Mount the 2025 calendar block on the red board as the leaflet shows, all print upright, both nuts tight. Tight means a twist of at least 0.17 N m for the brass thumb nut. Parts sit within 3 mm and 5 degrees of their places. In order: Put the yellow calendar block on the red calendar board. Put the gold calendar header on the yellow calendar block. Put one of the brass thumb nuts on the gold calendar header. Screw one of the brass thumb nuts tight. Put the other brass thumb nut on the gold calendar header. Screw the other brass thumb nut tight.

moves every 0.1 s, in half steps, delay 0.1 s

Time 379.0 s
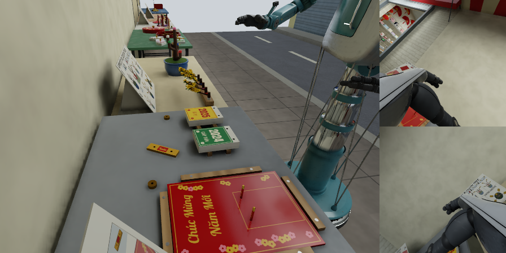C533 R569529517479497402402499521096t515488623i521606624m504606625e660512596 L610553392411499545541537583096t515512623i521394624m504394625e714518389

hold
B503503496
B510509486
B519518473
B528526461
B536533451
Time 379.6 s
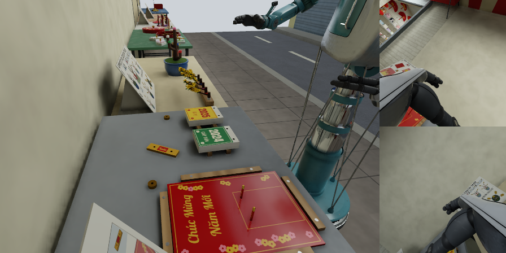C533 R566529519473497404404499527096t515488623i521606624m504606625e660512594 L599553392413499550546537581096t515512623i521394624m504394625e706518384

B542537444
B545540439
B546541438
B544539440
B540536445
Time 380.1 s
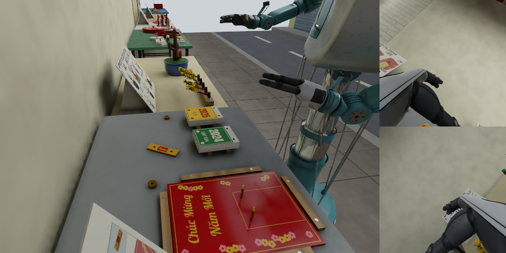C533 R549529527452497412412499548096t515488623i521606624m504606625e659512580 L553553396427499568563537568096t515512623i521394624m504394625e658518365

B535531452
B528525461
B519517473
B509508487
hold
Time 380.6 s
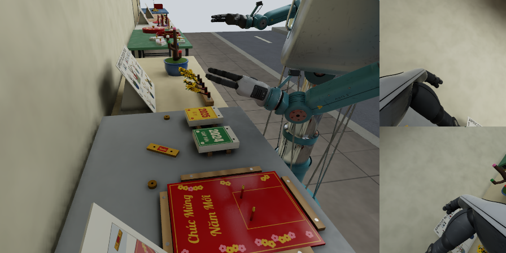C533 R540529535440497420420499560096t515488623i521606624m504606625e656512569 L524553405438499578573537558096t515512623i521394624m504394625e619518358

hold
hold
hold
hold
hold
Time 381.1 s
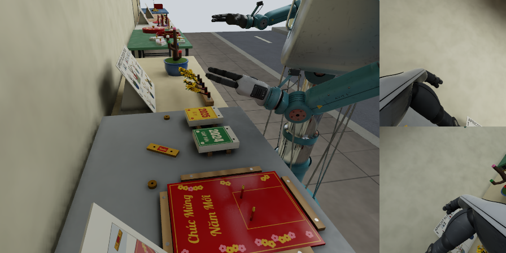C533 R541529536440497420420499560096t515488623i521606624m504606625e656512569 L525553405438499578573537558096t515512623i521394624m504394625e618518358

hold
Lt500501499i500498499
Lt500508497i500491496m500495498
Lt499515492i500485491m500486492
Lt500520487i500478485m500484489
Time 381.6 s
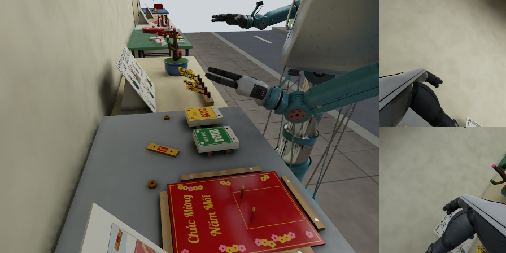C533 R541529536440497420420499560096t515488623i521606624m504606625e656512569 L525553405438499578573537558096t515516622i521391623m504391624e618518358

Lt501517486m500485488
Lt500510490i500490491
Li500495495m500492493
Lt500501498m500495496
Li500499499
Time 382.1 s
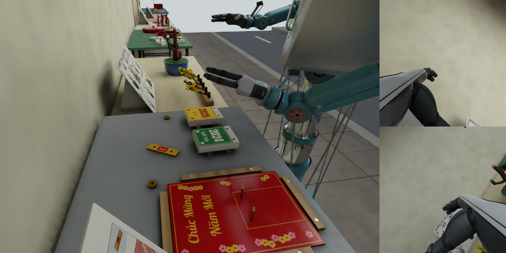C533 R541529536440497420420499560096t515488623i521606624m504606625e656512569 L525553405438499578573537558096t515536606i521371608m504372609e618518358

L499502502
L492508504497500498500
L483518508492500494500
L471530514487500491500e480514501
L459542521479500488500e472518503
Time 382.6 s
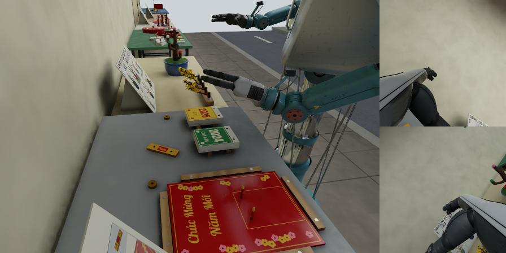C533 R541529536440497420420499560096t515488623i521606624m504606625e656512569 L522556406438504578574537557096t515536606i521370607m504370608e617519358

L452550528474502485500e465524505
L444558533469504482500e459526507
L440566539463508480500e453530509
L437570544460514478500e443530513
L439572548455518477500e438530514
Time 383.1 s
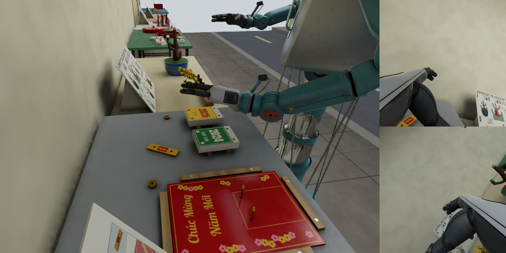C533 R541529535440497420420499560096t515488623i521606624m504606625e656512569 L508572415445534576582539542096t515536606i521370607m504370608e606526360

L439568551452524478500e431528517
L443562553451530479500e426526520
L448554552451536479500
L455544549452544482500e421516524
L461530544454550486500e415510523
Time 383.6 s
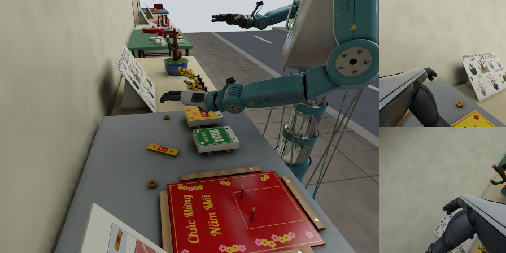C533 R541529536440497420420499560096t515488623i521606624m504606625e656512569 L494591429475573563595532501096t515536606i521370607m504370608e587533365

L468514541457556488500e417504524
L477504535462558489500e420500526
L492498526467558488500e427496526
L512498522475558483500e439494527
L524494518482556483500e447494529
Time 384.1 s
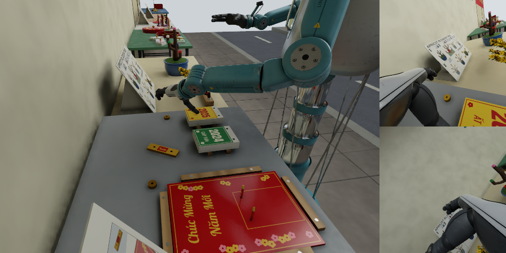C533 R541529536440497420420499560096t515488623i521606624m504606625e656512569 L489594437511592537583512445096t515536606i521370607m504370608e565534371

L528488516489556483500e454494529
L530480513494554484500e455494528
L528474509497550486500e460492524
L524470504501546488500e464490522
L521468502502540489500e469490520
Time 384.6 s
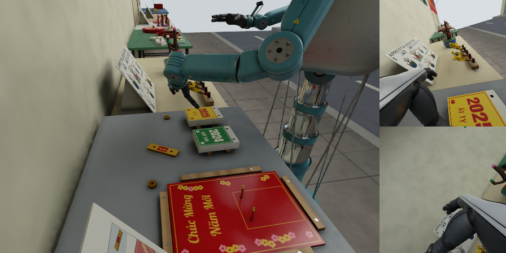C533 R541529536440497420420499560096t515488623i521606624m504606625e656512569 L498590440537591518547499412096t515536606i521370607m504370608e553533378

L517470499503534492500e474492517
L513476499504528493500e478494514
L509480497503522495500e483494511
L507486497502514497500
L503494499501508498500
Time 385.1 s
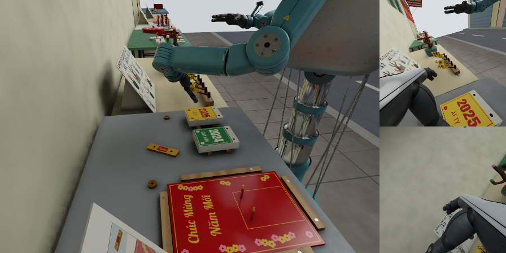C533 R541529536440497420420499560096t515488623i521606624m504606625e656512569 L502582439545589509521500402096t515536606i521370607m504370608e546531382

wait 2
L500500500
hold
L506506499t500496505i500505505m500505505
L514522500
L523536501i500506505m500505504
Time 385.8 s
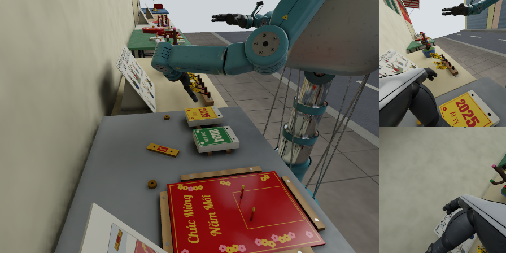C533 R541529536440497420420499560096t515488623i521606624m504606625e656512569 L503583439546588509519500402096t515535607i521371608m504371609e546530383

L529546500500498500500t500497503i500504503m500504503
L529550500t500497502
L526546501t500497501i500505503m500502501
L522538503t500501499i500501500
L518530502t500499500i500502500m500501500
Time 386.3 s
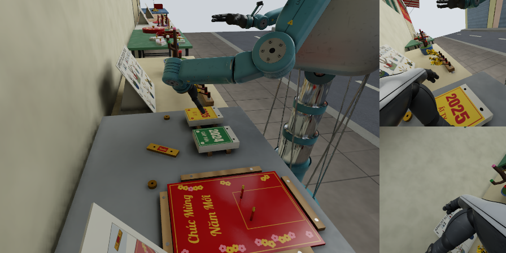C533 R541529535440497420420499560096t515488623i521606624m504606625e656512569 L509594439546588509520500402096t515530612i521378614m504377614e551534383

L512520501t500494504i500504502m500503501
L504510501t500488507i500509504m500505502
Lt500487507i500509504m500505502
Lt500506496i500494497m500497499
Lt500509495
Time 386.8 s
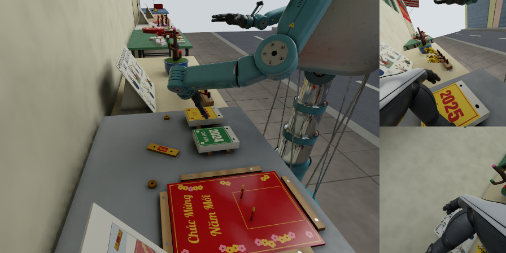C533 R541529536440497420420499560096t515488623i521606624m504606625e656512569 L512599440546588509520500402096t515520618i521387618m504382616e553535384

L502502501t500504499i500498501m500501503
L506510502t500492505i500509507m500510508
L509518501i500512508m500511508
L511522502t500492504i500513507m500513507
L511520502t500494503i500514504m500513503
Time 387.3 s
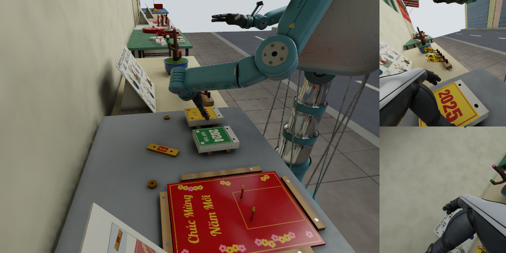C533 R541529536440497420420499560096t515488623i521606624m504606625e656512569 L513601440546588509520500402096t515521619i521387621m504387622e553535385

L509516501t500495503i500513503m500513502
L506510502t500495503m500506501
Lt500491503i500501500m500506500
L503504499t500493502i500504501m500502500
Lt500480504i500514502m500507500
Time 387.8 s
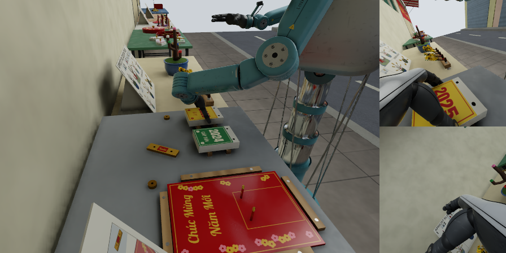C533 R541529536440497420420499560096t515488623i521606624m504606625e656512569 L515604441546588509520500402096t515515622i521401625m504401625e554536386

Lt500467504i499524502m500512500
Lt500461504i499527501m500514500
Lt500461504i499529500m500518499
L502494501t500459504i499530499
L502476501t500458504m500517499
L502454494t501457504m500516499
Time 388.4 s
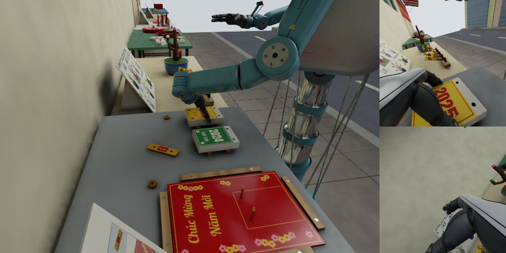C533 R541529536440497420420499560096t515488623i521606624m504606625e656512569 L515604441546588509520500402096t515513622i521403625m504403625e554536385

L504434479
L510432456
L520450427
L527474405
L530490397
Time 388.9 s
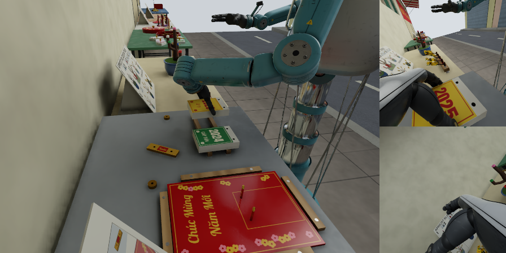C533 R541529536440497420420499560096t515488623i521606624m504606625e656512569 L518589429546588509520500402096t514514622i521403625m504403625e559533372

L531496396
L531500396
L530500397
L530500397
L530500395
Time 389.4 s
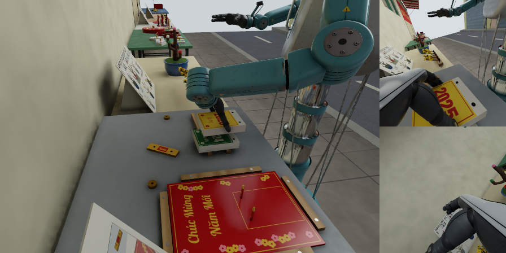C533 R541529536440497420420499560096t515488623i521606624m504606625e656512569 L527589401546588510520500402096t514514622i521403625m504403625e570525357

L530500395t503457504i500528500
L531498396
L531498396
L529500399
L527500405
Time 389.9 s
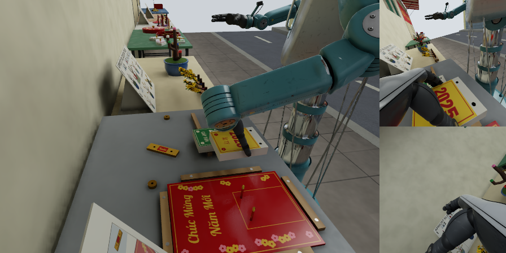C533 R541529536440497420420499560096t515488623i521606624m504606625e656512569 L535589372546588510520501402096t515514623i521403625m504403625e578518348

L523498422498492499500
L515498452498480499500
L507500476498466499500
L505500482498454499500
L509500479500442500500
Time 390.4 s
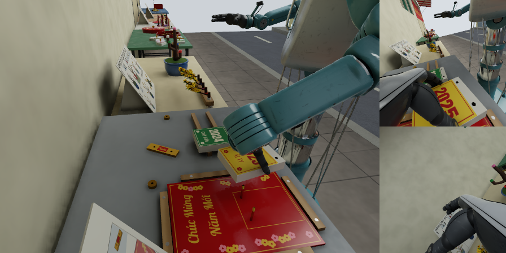C533 R541529536440497420420499560096t515488623i521606624m504606625e656512569 L540589358544588518538500408096t515514623i521403625m504403625e582515345

L510500478500432500500
L511498476500426500500
L511498476499422502500
L510500478499422502500
L511500481500422500500
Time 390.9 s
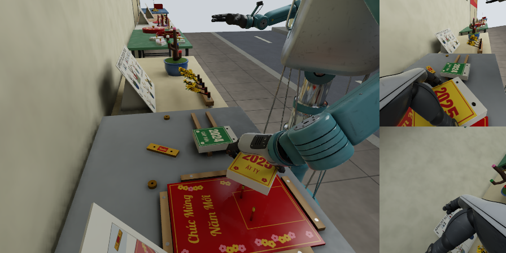C533 R541529535440497420420499560096t515488623i521606624m504606625e656512569 L542589352523588541587500451096t515514623i521403625m504403625e603517349

L511498481500422500500t502458505
L512498482500422500500
L513500484500422500500
L512500486500422500500e569494556
L509500487500424500500e559490549
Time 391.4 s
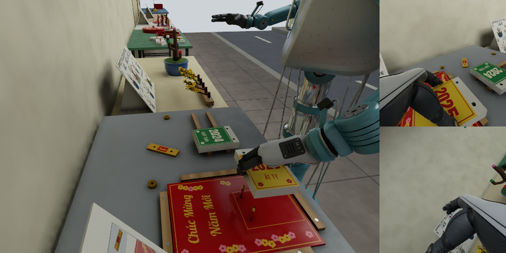C533 R541529535440497420420499560096t515488623i521606624m504606625e656512569 L543589348490588546597499522096t515514622i521403625m504403625e624518363

L509500487500430500500e546478528
L509500489500436500500e537480524
L507498490499438502500e525512556
L506498492501440503500e513548593
L504498493500456500500e504538570
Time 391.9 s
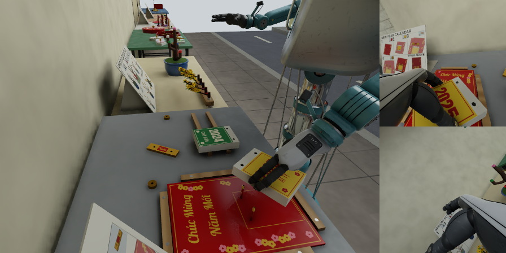C533 R541529535440497420420499560096t515488623i521606624m504606625e656512569 L545589344464588531566500575096t515514622i521403625m504403625e636516374

Le504498505
L499500497500494500500e505470460
Lt501459505e506464448
Le502466451
Le498466453
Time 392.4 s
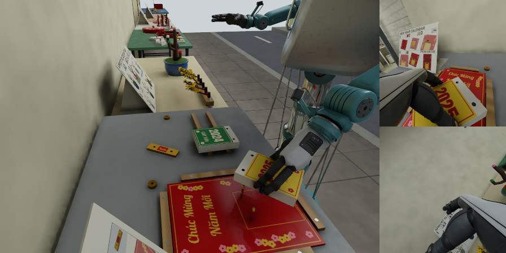C533 R541529535440497420420499560096t515488623i521606624m504606625e656512569 L545589343460588525554500584096t515514622i521403625m504403625e638516376

Le496468456
Le493472459
Le492472461
Le490472464
Le489474466
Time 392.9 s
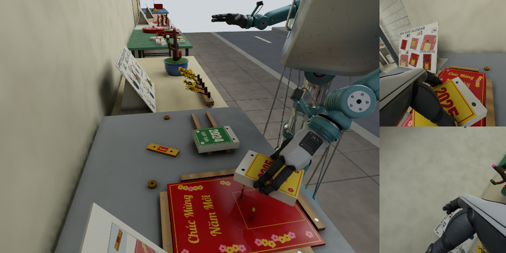C533 R541529535440497420420499560096t515488623i521606624m504606625e656512569 L545589343460588526554500584096t515514622i521403625m504403625e637508365

L503500495501478498500e502502504
L507500490501442498500e512544554
L509500487500426500500e507556565
L509500487500428500500e488548540
L506502487500440500500e478532512
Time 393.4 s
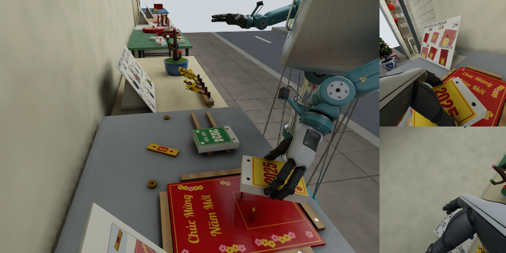C533 R541529536440497420420499560096t515488623i521606624m504606625e656512569 L546589340454588509517499599096t515514622i521403625m504403625e637512370

L503504488500452500500e476526501
L502508489500468500500e479524503
L503514492500482500500e486520507
L503512495498492499500e491512506
L502506497
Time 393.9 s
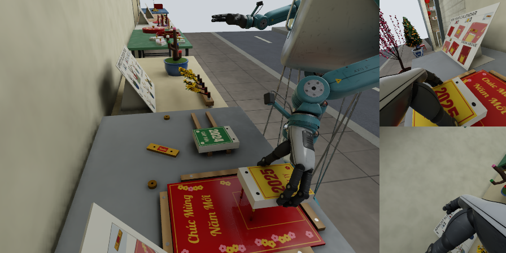C533 R541529536440497420420499560096t515488623i521606624m504606625e656512569 L547592336453588493484499599096t515514622i521403625m504403625e632520373

hold
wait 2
L500500500
L497502498503500499500
L497504498
L497506498503500499500
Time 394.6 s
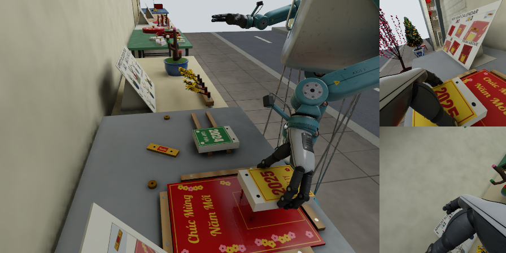C533 R541529536440497420420499560096t515488623i521606624m504606625e656512569 L547593336454588493484499599096t515514622i521403625m504403625e631520373

L498506499
L500508500501500498500
L502510501
L500510500
L500510500
